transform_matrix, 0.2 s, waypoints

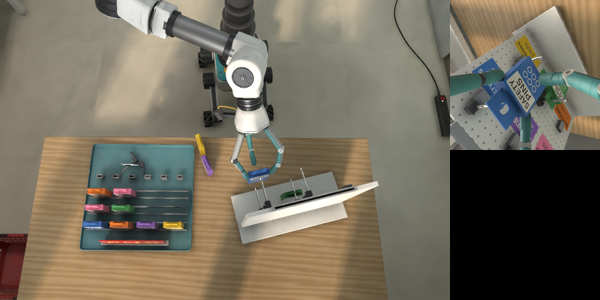R 786 -57 261, 55 8 -83, -53 80 -28, 53, tips 0 -35 199, 22 13 197, -33 20 199. Base. Camera 997 -165 1139, -30 3 -95, 10 99 0
matrix: -0.643 -0.528 0.555 0.786 -0.592 0.802 0.078 -0.057 -0.486 -0.278 -0.828 0.261; gripper: 0.053; thumb: 0.000 -0.035 0.199; index: 0.022 0.013 0.197; middle: -0.033 0.020 0.199
base: 0.000 0.000 0.000

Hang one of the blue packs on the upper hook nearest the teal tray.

matrix: -0.643 -0.528 0.555 0.817 -0.592 0.802 0.077 -0.055 -0.486 -0.279 -0.828 0.257; gripper: 0.039; thumb: 0.000 -0.031 0.198; middle: -0.027 0.011 0.197
base: 0.000 -0.001 0.000
